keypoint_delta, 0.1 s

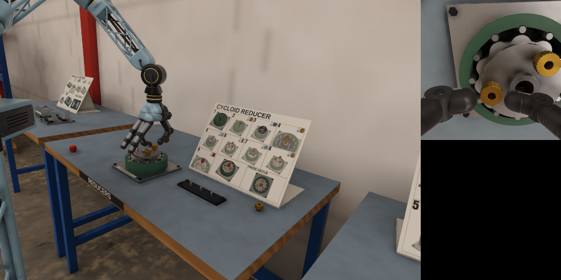R -210 337 1014, 0 100 0, -74 0 -67, 27, tips 0 -26 158, 30 117 163, 0 24 160, -30 119 162. Camera 432, 2 29 96, 100 -5 0

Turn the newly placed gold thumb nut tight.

R499499500483500506517500492t500500500i500506495m500500500r500505496
